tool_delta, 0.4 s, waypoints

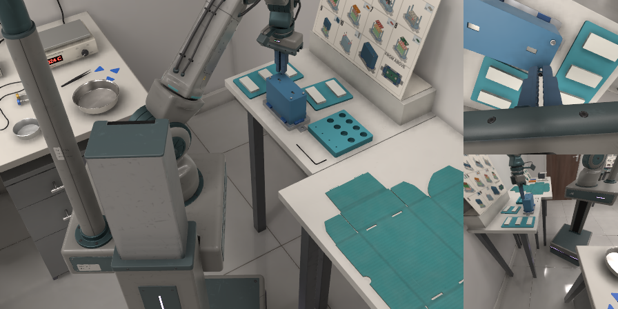R 83 978 1331, 0 100 0, -84 0 55, 5. Base. Camera 1899, -4 70 71, 100 6 0

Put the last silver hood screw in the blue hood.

R500500505500500500495 B500500500
